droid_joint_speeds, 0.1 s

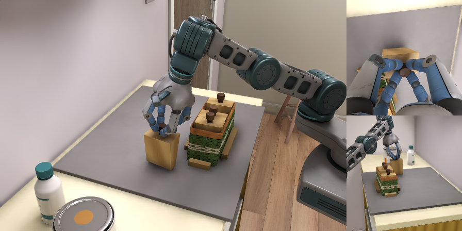R joints 17 -77 59 11 -58 104 149, 477 404 151, 29 7 -95, 80 -56 20, 18, tips 0 -18 156, 18 0 157, 0 19 157, -19 0 157. Torso joints 593. Camera -22 950 617, 56 -66 -50, -76 -65 1

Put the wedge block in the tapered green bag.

[0.57, -0.44, -0.15, -0.14, -0.39, 0.06, -0.01, 0.98, 0.000, 0.000, 0.000, 0.000, 0.000, 0.000, 0.000, 0.000, 0.000, 0.000, 0.000, 0.000, 0.000]
